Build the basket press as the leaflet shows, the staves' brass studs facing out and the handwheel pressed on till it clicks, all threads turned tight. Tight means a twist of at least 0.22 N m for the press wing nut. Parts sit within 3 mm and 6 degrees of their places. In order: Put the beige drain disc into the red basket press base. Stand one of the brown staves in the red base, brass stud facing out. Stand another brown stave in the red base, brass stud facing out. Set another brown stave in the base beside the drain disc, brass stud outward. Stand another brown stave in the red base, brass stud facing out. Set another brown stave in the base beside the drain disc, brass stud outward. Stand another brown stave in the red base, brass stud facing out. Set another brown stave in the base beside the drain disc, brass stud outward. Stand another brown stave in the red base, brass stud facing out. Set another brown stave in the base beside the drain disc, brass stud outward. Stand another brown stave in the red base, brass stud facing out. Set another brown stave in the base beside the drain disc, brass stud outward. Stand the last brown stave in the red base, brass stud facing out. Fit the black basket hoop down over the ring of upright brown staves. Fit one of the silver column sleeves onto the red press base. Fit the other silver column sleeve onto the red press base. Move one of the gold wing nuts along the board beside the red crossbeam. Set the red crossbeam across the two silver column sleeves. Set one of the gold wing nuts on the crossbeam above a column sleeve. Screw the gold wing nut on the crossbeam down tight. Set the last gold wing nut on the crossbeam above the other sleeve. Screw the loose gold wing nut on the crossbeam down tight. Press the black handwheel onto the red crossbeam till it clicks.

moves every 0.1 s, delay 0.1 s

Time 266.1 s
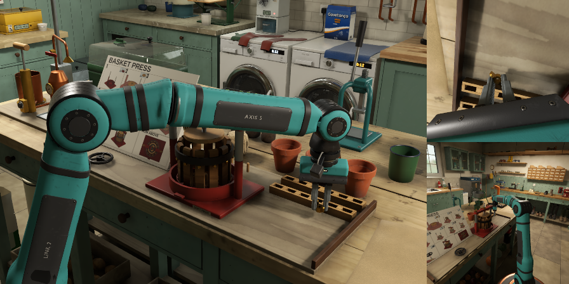C523 R563652511501600500402501517016

R451428518
R448426519
R448426519500500501500
R447425519
R447426519
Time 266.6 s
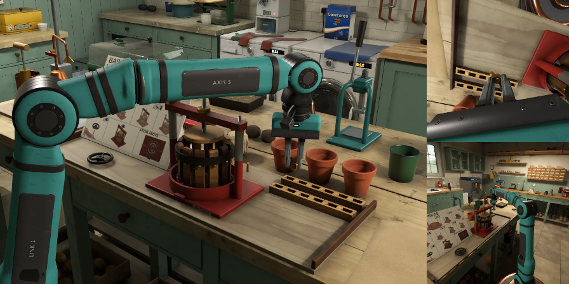C523 R546627517501600500401501517016

R446426519
R447428519
R448432518
R455441516
R462454512
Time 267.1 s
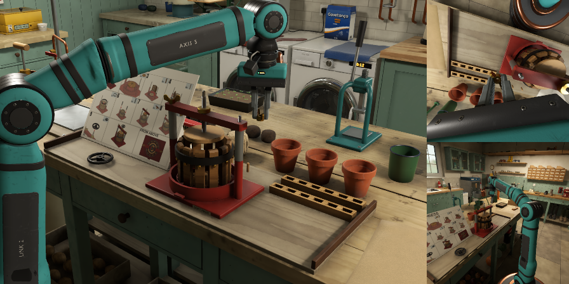C523 R523596525501600500401501517016

R475473508
R485492505
R492514502
R496530501
R498534500
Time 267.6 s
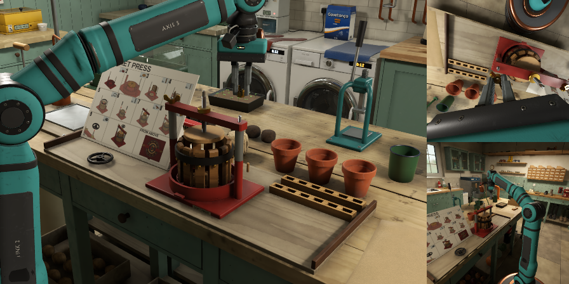C523 R515589528500600500401500517016

R499529499
R499518499
hold
hold
hold
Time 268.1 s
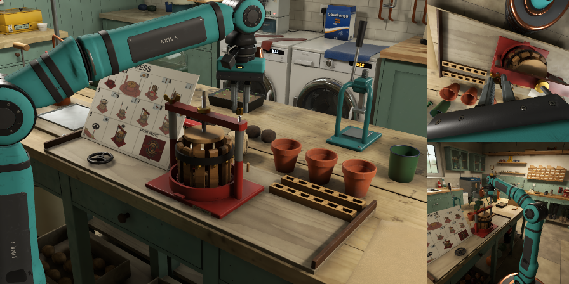C523 R515599528500600500401500517016

R499499500
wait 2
R500499501499500500500
R500500501498500500500
R500502501
R500504500
R499506500
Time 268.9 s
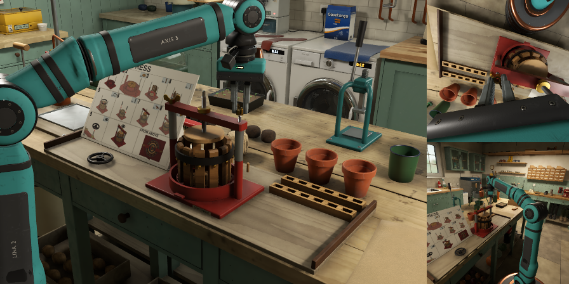C523 R515600529500600499401500517016

R499506500
R499507500
R499506499
R499506499
R499506500
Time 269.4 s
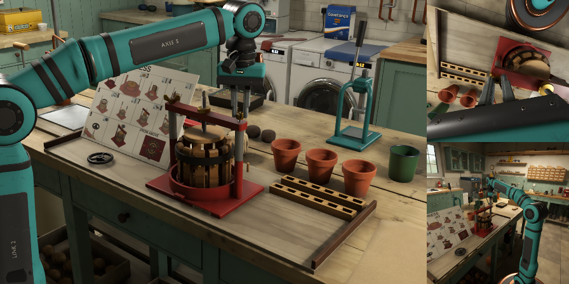C523 R515603529500600498401500517016

R499507500
R499499500
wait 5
R499499500500504500500
R499499500500522500500
R499499500500543499500
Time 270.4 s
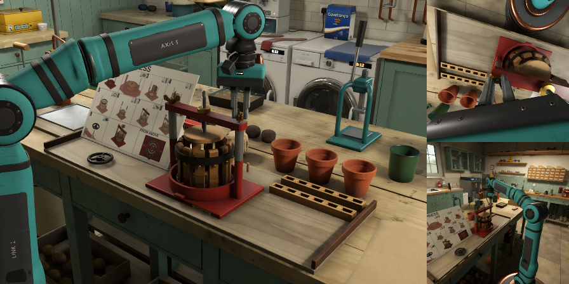C523 R515603529500600498402500519016

R499499500500561499500
R499499500500565499500
R498499500500549499500
R498499500500528499500
hold
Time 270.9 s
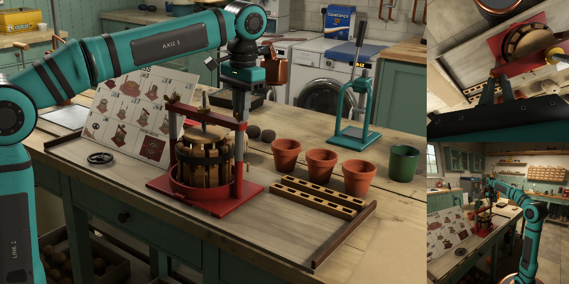C523 R516603528499600499438501579016

hold
hold
hold
R499499500
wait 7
R499499500500500500540
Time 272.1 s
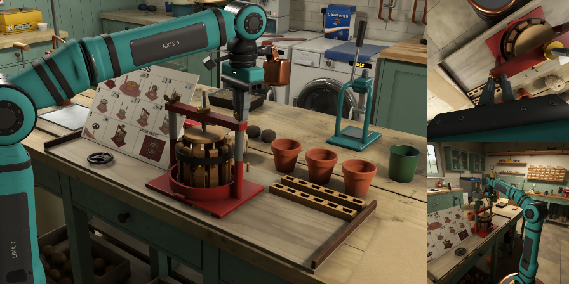C523 R516603528500600499443501582016

R499499500500500500540
R499499500500500500536
hold
hold
hold
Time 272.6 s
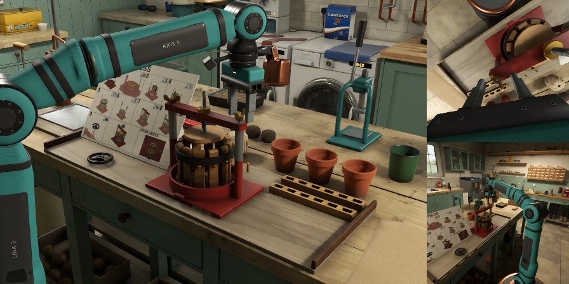C523 R516603529499600499443501582056

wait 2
R499499499500496500500
R498499500500479500500
R497499500500460500500
R497498500500445500500
R498498500500439501500
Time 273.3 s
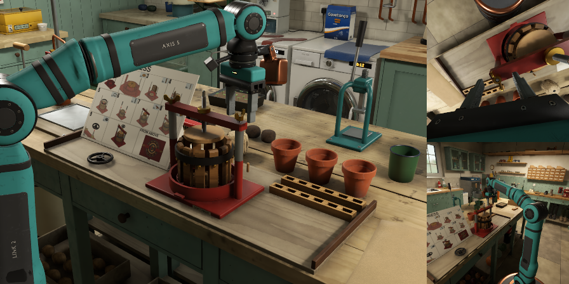C523 R515603529500600499430501571062

R499499500500437501500
R499499500500437501500
R499499499500437501500
R499499499500436501500
R499499499500436501500
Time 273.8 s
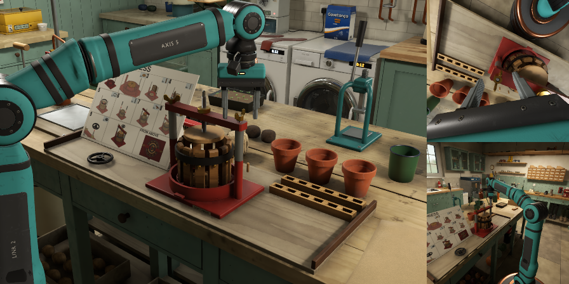C523 R515603529500600498400500494062

R499499500500441501500
R499499500500458501500
R499499500500477501500
hold
R499499499
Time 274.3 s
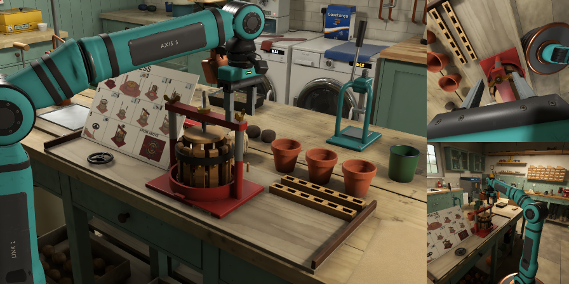C523 R515603529500600498428499431062

hold
hold
R495495503
R489491510
R491489519
R499492527
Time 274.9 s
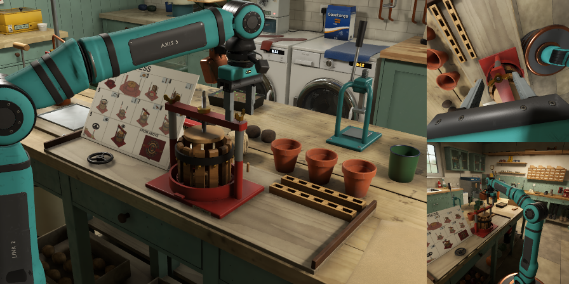C523 R514603530500600498429499429062

R513496528
R525499525
R530500514
R530499502
R525499490
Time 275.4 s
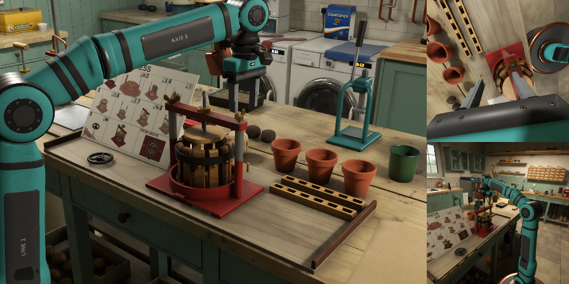C523 R519601539500600498429498429062

R520498481
R513499476
R505499474
R495499477
R485498482
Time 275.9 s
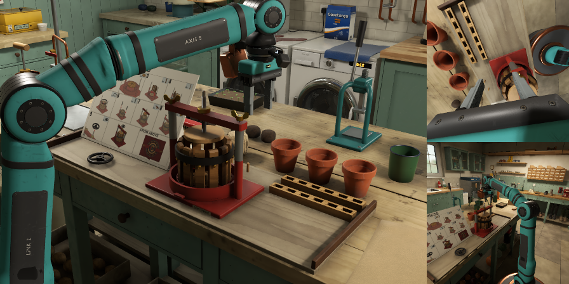C523 R527601533500600498429499429062

R479498490
R474499499
R474499509
R477499518
R484500523
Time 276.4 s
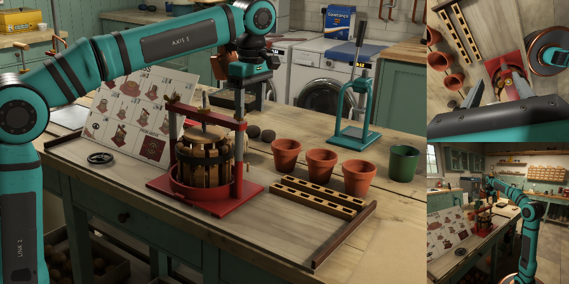C523 R520601530500600498429499429062

R492500525
R502500523
R512500518
R519499509
R524499501
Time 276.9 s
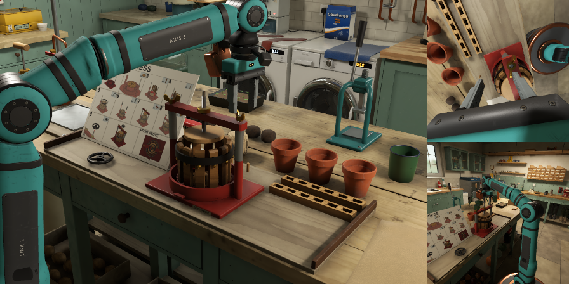C523 R518601538500600498429498429063

R524499490
R521499482
R514499477
R506499474
R496498476
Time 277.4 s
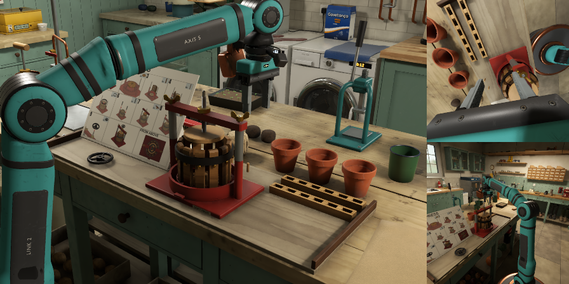C523 R526601536499600498429498430062

R487498480
R480498489
R475499498
R474499508
R476499516
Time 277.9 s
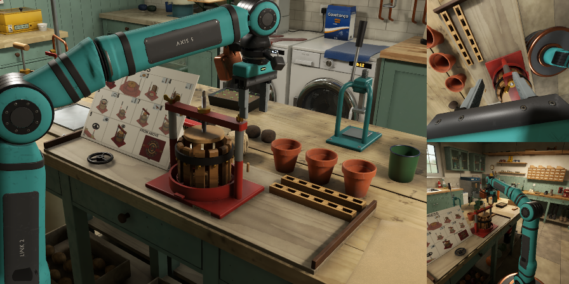C523 R523601529500600499429499429062

R483500522
R490500525
R501500524
R510499519
R518499511
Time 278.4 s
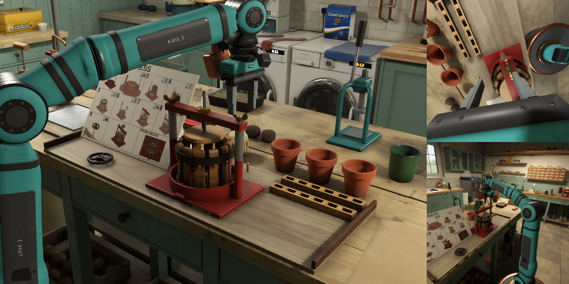C523 R517601538500600498429499429063

R523499502
R524499492
R522499483
R515499477
R508499474
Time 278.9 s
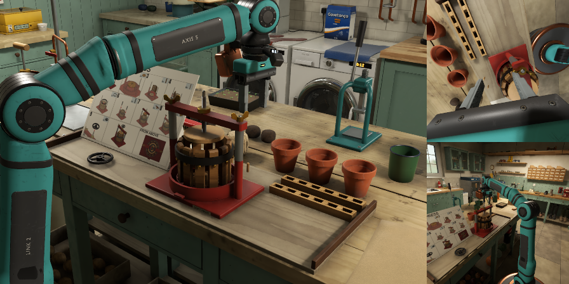C523 R525601538499600498429498429062

R498499475
R488499480
R480499488
R475499497
R474499506
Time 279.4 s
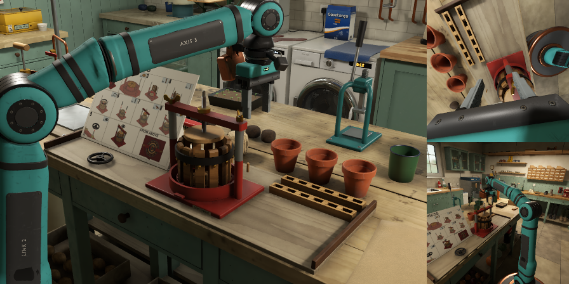C523 R525602530500600499429499430062

R476499515
R482499521
R490499525
R500499524
R509500520
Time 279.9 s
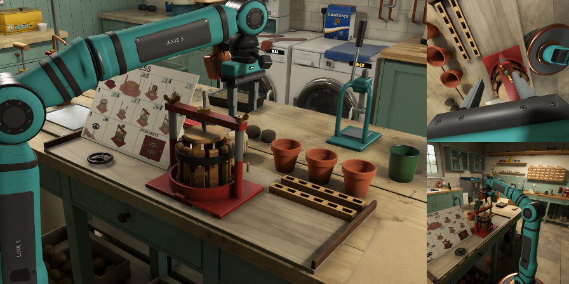C523 R517602535500600498429499429062

R517500512
R522500504
R524499493
R522499484
R516499478
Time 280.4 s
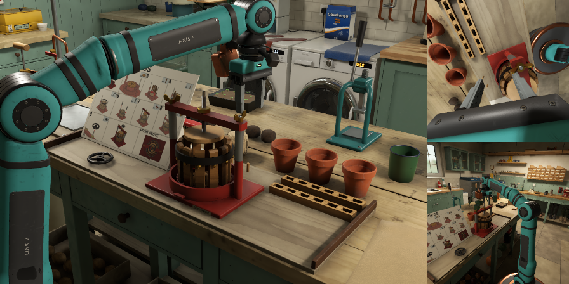C523 R523602539500600498429498429062

R509499474
R499498475
R490498479
R482498486
R476499495
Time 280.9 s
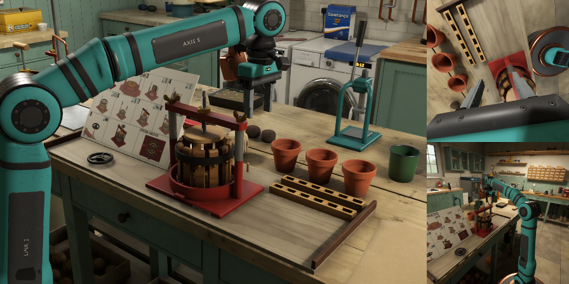C523 R526602531500600499429499429062

R474499505
R475499514
R480499511
R485499500
R490500490
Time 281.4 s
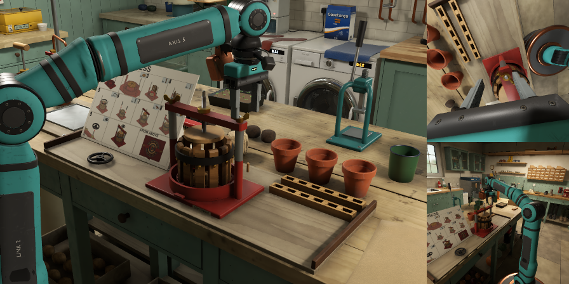C523 R518602532500600498429499429062

R495503485
R498504488
hold
hold
hold
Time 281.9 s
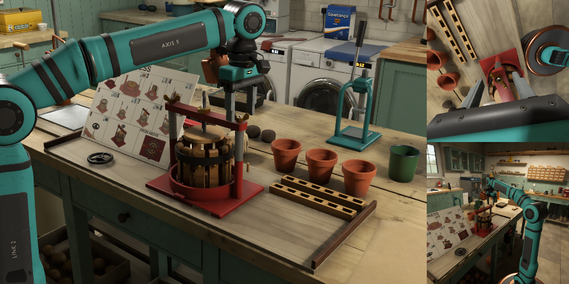C523 R515603528500600498429499429062

R499499499500500500464
R499498499
R499498499500503500500
R499498499500519499500
R498498499500538499500
